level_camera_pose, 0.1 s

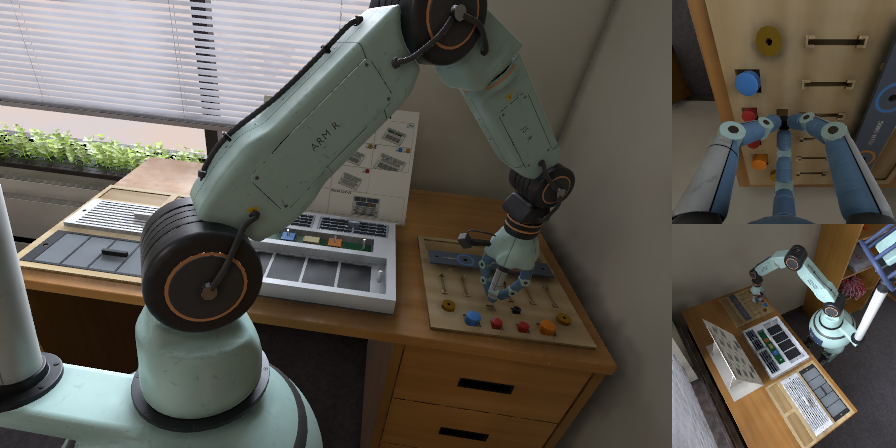R 357 513 579, 0 100 1, 58 -1 82, 10, tips 0 -13 146, 12 6 146, -11 6 147. Base. Camera 562, 4 54 84, 100 -7 0
R589628395500600501558499582010t500500500i500500500m500500500 B500500500

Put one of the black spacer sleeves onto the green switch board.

R583619397500600501558499581000t500505498i494496497m507496496
